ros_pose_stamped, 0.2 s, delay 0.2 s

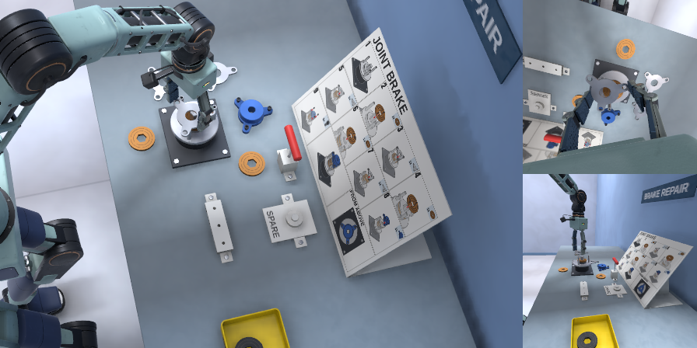R 468 159 963, 0 0 -100, -50 86 0, 79. Base. Camera 278 -641 2384, 19 39 -90, 96 -25 9
pose: {position: {x: 0.4677, y: 0.1587, z: 0.9634}, orientation: {x: -0.261, y: 0.965, z: 0.001, w: 0.000}}
gripper: {position: 0.0788}
base: {forward: 0.0000, left: 0.0000, turn_left: 0.000}

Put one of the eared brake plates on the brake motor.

pose: {position: {x: 0.4824, y: 0.1833, z: 0.9464}, orientation: {x: -0.261, y: 0.965, z: 0.002, w: 0.004}}
gripper: {position: 0.0667}
